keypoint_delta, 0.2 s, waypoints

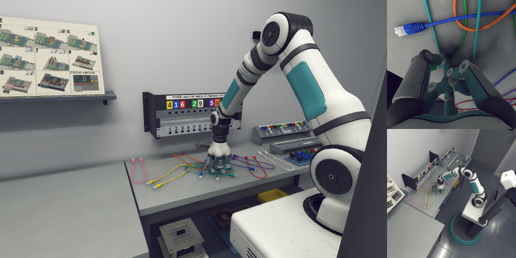R 121 439 839, 1 100 0, 94 0 33, 11, tips 0 -14 141, -14 4 114, 10 16 141, -8 1 141, 21 8 89. Base. Camera 1308, 0 27 96, 100 -2 0

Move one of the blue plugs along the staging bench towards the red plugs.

R500504499492500495509501501t500490501i496502492m495498501r498514507l500499504 B500500500
